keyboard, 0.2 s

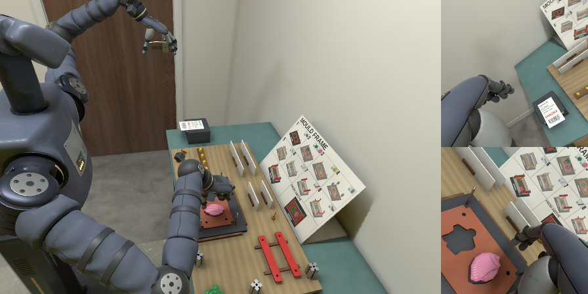R 35 724 632, 2 100 0, 81 -1 58, 78, tips 15 0 125, 24 94 126, 6 94 125, -10 41 66, -21 39 60. L -216 398 1100, 0 100 0, -97 0 -24, 96, tips 15 12 123, 21 -106 124, 4 -106 125, -13 -107 122, -28 -104 102. Base. Camera 847, 4 62 79, 100 -7 0

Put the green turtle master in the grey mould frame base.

R> d2 r9 s38 q11
